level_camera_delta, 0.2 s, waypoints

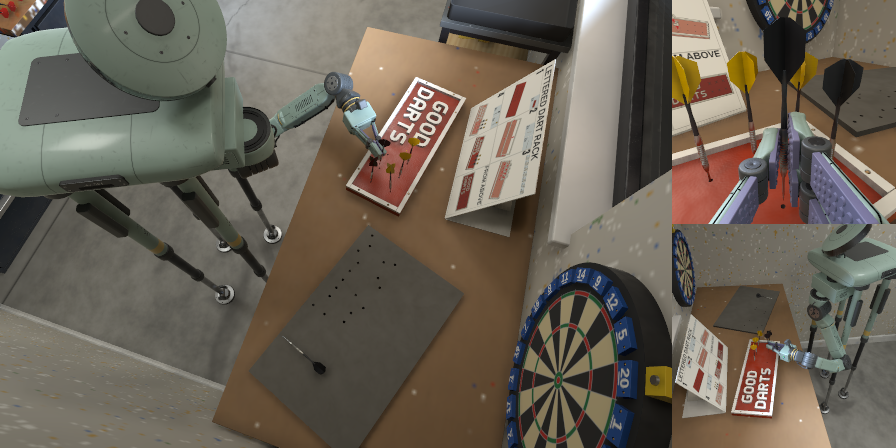R 101 996 624, 48 18 -86, -87 -1 -49, 5. Base. Camera 1096, -3 93 37, 100 3 0

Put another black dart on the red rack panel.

R500503500496500498495 B500500500
